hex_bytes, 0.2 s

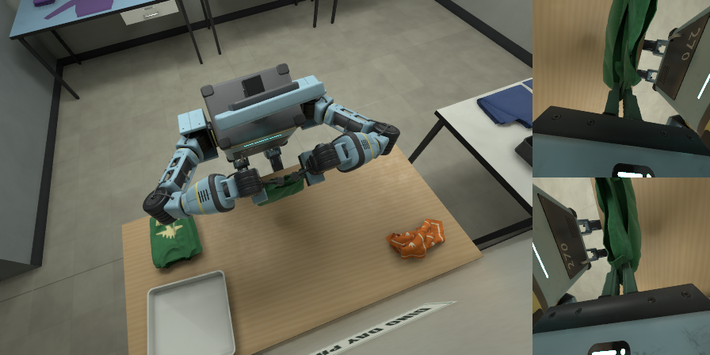R -79 803 407, 9 92 39, 34 34 -87, 7. L 72 807 457, -29 92 25, -28 -34 90, 8. Base. Camera 1131, -6 87 49, 100 7 0

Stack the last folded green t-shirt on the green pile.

800800800800800800EFB800800800800800800F667FA7F2800
